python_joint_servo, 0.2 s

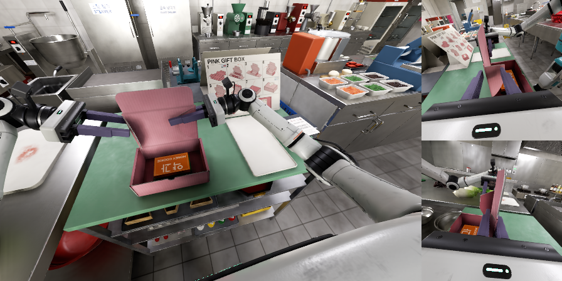R joints 50 29 -40 78 121 -64 -69, 549 0 187, 4 99 -16, 100 -4 1, 11. L joints 51 30 -18 69 107 -96 -68, 545 141 192, -4 -94 -34, -100 4 -1, 50. Torso joints 357. Base. Head -15 46. Camera 148 -22 478, 67 -19 -72, -27 -96 0
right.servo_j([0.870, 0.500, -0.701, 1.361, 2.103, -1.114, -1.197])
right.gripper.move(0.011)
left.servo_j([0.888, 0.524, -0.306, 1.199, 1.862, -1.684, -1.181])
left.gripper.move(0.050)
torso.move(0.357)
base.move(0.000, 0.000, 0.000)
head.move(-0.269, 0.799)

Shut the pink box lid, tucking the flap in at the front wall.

right.servo_j([0.836, 0.516, -0.686, 1.417, 2.086, -1.095, -1.256])
right.gripper.move(0.000)
left.servo_j([0.874, 0.594, -0.247, 1.209, 1.894, -1.735, -1.249])
left.gripper.move(0.056)
